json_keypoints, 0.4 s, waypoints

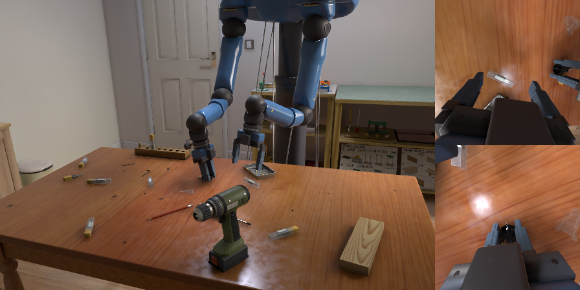R 564 20 772, -3 23 -97, 99 14 0, 31. L 512 167 846, 20 -4 -98, 8 -99 6, 94. Base. Camera 1563 930 1367, -72 -62 -32, -64 76 -3
{"right": {"points": [568.1, -8.2, 888.2, 539.2, 16.3, 771.6, 589.2, 23.2, 771.6]}, "left": {"points": [488.6, 172.3, 963.2, 517.0, 110.5, 849.1, 507.5, 223.9, 842.2]}, "base": [0.0, 0.0, 0.000]}

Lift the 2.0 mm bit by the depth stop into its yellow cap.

{"right": {"points": [568.1, -8.6, 887.7, 544.1, 16.8, 771.1, 584.2, 22.3, 771.1]}, "left": {"points": [488.7, 172.2, 963.5, 517.1, 110.5, 849.3, 507.6, 223.9, 842.5]}, "base": [0.2, -0.1, 0.000]}
